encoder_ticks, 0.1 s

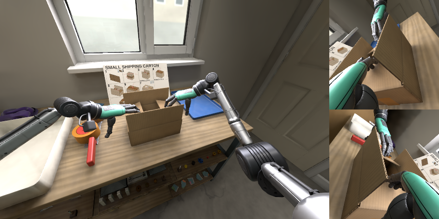R joints 59 25 -12 73 77 -95 -58, 607 -188 120, 5 22 -97, 23 95 22, 96, tips 15 -9 124, 23 108 123, 3 101 125, -13 104 122, -28 102 104. L joints 63 45 -51 103 78 -55 -15, 560 68 104, 13 -20 -97, -51 83 -24, 96, tips 15 36 108, 22 -132 106, 3 -129 109, -12 -130 106, -30 -124 84. Torso joints 188. Base. Head -12 26. Camera 176 -19 467, 78 -19 -60, -21 -98 4
2720,2333,1906,2873,2919,968,1383,96,15,-9,124,23,108,123,3,101,125,-13,104,122,-28,102,104,2766,2563,1468,3225,2931,1423,1879,96,15,36,108,22,-132,106,3,-129,109,-12,-130,106,-30,-124,84,188,0,0,2048,1911,2341

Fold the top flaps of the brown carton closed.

2698,2326,1899,2874,2910,986,1370,96,15,-9,124,22,106,123,4,104,125,-12,103,122,-28,102,104,2752,2545,1453,3208,2910,1439,1872,96,15,36,108,21,-129,108,4,-130,109,-12,-130,105,-30,-124,85,187,0,0,2048,1911,2341
